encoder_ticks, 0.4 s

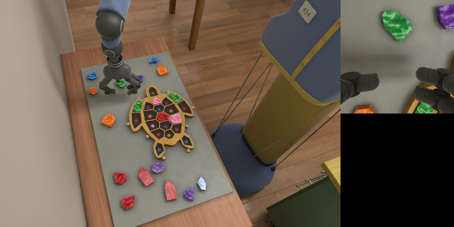R joints 101 41 -126 102 -61 4 -15, 742 -288 920, -3 2 -100, -96 27 4, 49, tips 0 -37 160, 15 35 161, -15 35 161. Torso joints 825. Camera 886 384 1813, -28 -46 -84, -91 42 8
3193,2512,619,3203,1358,2096,1872,49,0,-37,160,15,35,161,-15,35,161,825

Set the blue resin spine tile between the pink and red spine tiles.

3190,2546,613,3098,1346,2129,1532,49,0,-37,160,15,35,161,-15,35,161,825
